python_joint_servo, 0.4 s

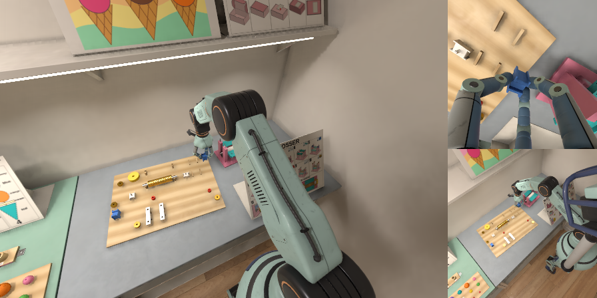R joints -3 53 72 -1 52 90, 620 28 87, 0 -1 -100, 5 -100 1, 18, tips 0 -25 147, 9 9 148, -9 9 147. Torso joints 322. Base. Camera 41 178 754, 63 -28 -72, -40 -91 0
arm.servo_j([-0.047, 0.921, 1.255, -0.011, 0.901, 1.575])
arm.gripper.move(0.018)
arm.move_thumb(0.000, -0.025, 0.147)
arm.move_index(0.009, 0.009, 0.148)
arm.move_middle(-0.009, 0.009, 0.147)
torso.move(0.322)
base.move(0.000, 0.000, 0.000)

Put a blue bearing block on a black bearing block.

arm.servo_j([-0.047, 0.901, 1.255, -0.011, 0.921, 1.575])
arm.gripper.move(0.002)
arm.move_thumb(0.000, -0.011, 0.142)
arm.move_index(0.008, 0.002, 0.146)
arm.move_middle(-0.008, 0.003, 0.146)
